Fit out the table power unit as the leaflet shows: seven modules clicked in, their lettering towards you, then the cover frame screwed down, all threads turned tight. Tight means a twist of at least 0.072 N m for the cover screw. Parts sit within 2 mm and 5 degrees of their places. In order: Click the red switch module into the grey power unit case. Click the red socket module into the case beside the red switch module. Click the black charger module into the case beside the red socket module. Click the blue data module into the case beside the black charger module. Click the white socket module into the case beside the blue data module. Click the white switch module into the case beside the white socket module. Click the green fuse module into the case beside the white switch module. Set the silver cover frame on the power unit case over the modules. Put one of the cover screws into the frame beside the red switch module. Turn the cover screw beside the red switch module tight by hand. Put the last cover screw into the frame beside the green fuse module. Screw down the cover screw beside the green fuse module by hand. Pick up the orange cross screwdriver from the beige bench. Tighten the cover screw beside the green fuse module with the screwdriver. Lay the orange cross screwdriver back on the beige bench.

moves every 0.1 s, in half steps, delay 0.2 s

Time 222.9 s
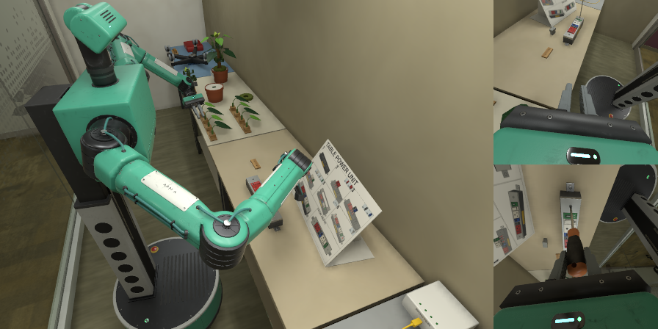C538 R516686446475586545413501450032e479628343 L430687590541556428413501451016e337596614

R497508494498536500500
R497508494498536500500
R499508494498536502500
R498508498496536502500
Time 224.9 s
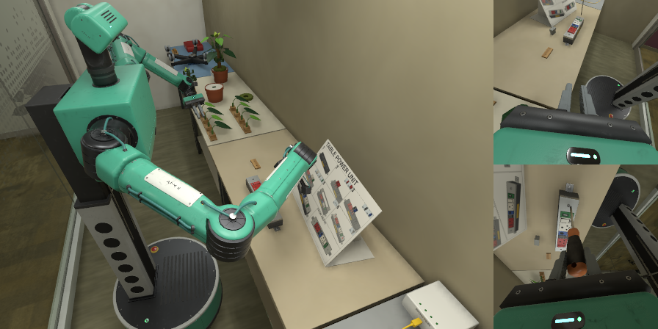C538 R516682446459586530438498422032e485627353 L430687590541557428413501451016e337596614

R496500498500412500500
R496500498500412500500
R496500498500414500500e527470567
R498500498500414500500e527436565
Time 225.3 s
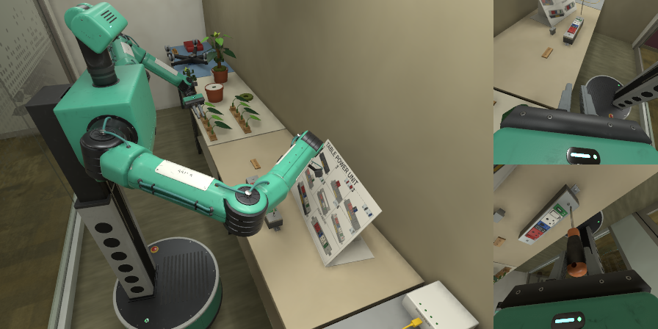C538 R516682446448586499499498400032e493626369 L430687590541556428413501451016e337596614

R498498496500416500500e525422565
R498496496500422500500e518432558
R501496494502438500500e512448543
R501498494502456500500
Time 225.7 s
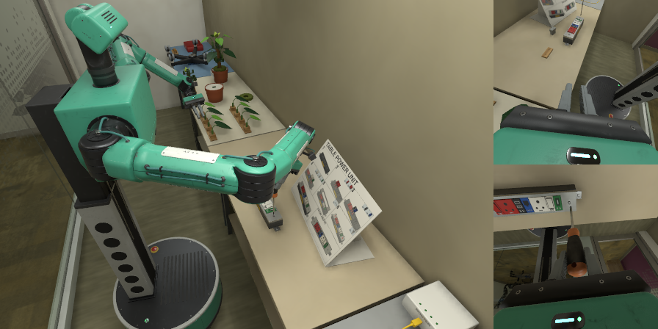C538 R516682445458585468558498419032e498612382 L430687590541556428413501451016e337596614

R498500498500474500500
hold
hold
hold
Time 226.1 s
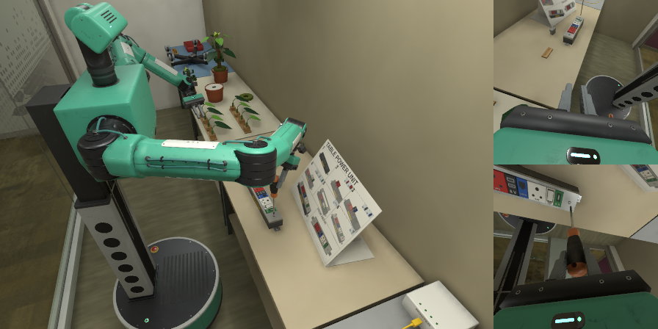C538 R516682445466585460575498434032e499608385 L430687590541556428413501451016e337596614

hold
hold
hold
R496498496
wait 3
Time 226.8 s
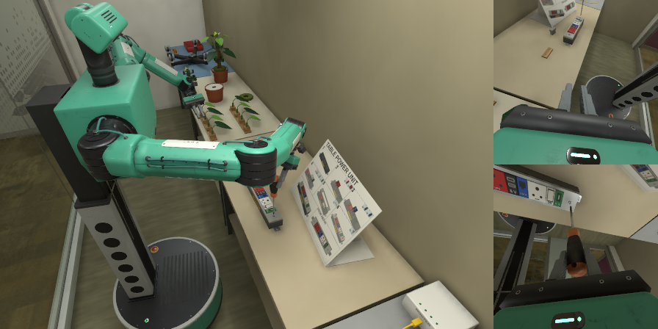C538 R516682445466585460575498433032e499608385 L430687590541556428413501451016e337596614

R500500496502500500500
R502504496504500500500
R502506498504500500500
R500506500
R498506500
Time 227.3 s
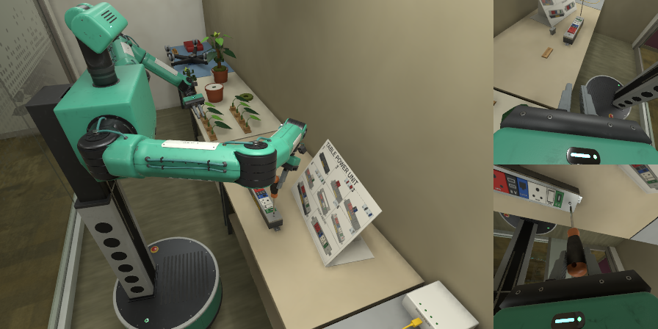C538 R516683445466586462575500433032e499609384 L430687590541556428413501451016e337596614

R498506498
R498508498
R498510498
R498510498
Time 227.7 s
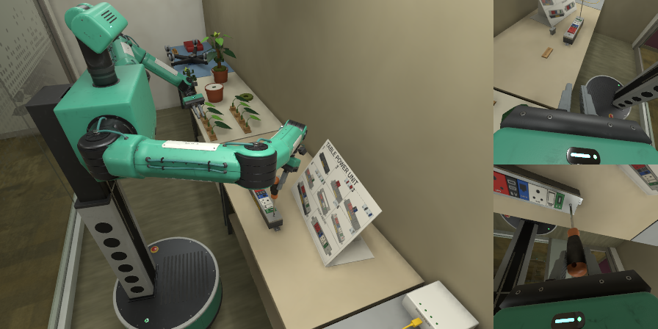C538 R517685445466586462575500433032e499610385 L430687590541556428413501451016e337596614

R498498498
hold
hold
hold
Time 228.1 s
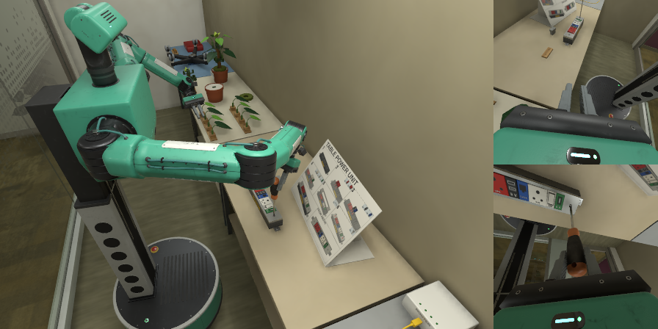C538 R517685445466586462575500433032e499610385 L430687590541556428413501451016e337596614

hold
hold
R501498494502504500500
R499502494502516500500
R498506498500530500500
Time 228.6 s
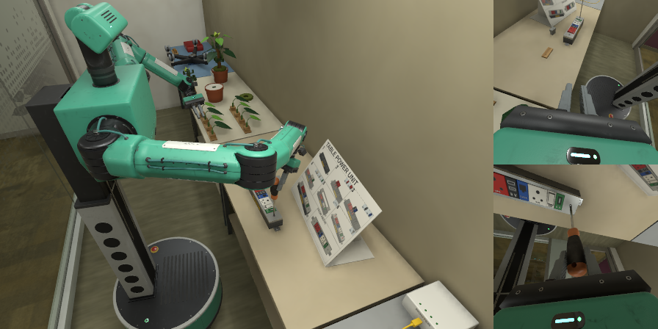C538 R517685445466586462574500433032e499610384 L430687590541556428413501451016e337596614

R498508500498534500500
R498506498500536500500
R496506498500536498500
R496506496500536498500
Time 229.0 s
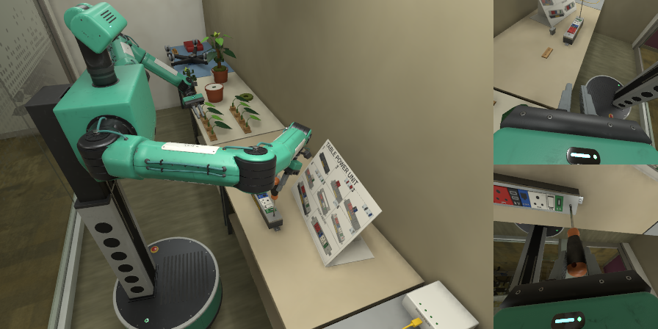C538 R517685445458586470558501419032e498612382 L430687590541556428413501451016e337596614

R496506496500536498500
R500506496500536500500
R500506496500536500500
R498506496500536498500
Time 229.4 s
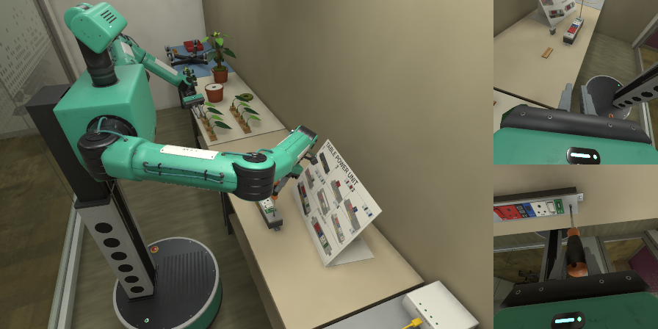C538 R516685445451586483534501406032e497613377 L430687590541556428413501451016e337596614

R498508498498536498500
R498506498498536498500
R498506498498536498500
R498506496498536498500
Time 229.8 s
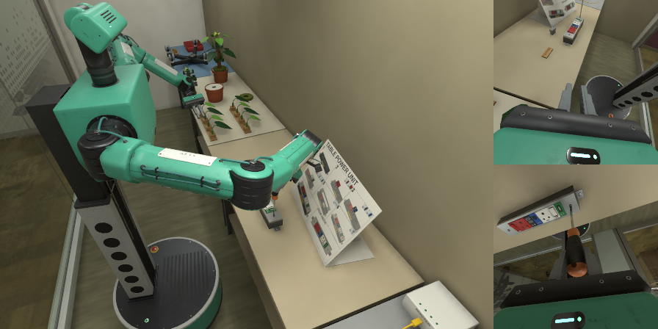C538 R517685445448585497508501400032e495614371 L430687590541556428413501451016e337596614

R498506496498536498500
R498506496498534498500
R498506496498534498500
R498506496498536498500
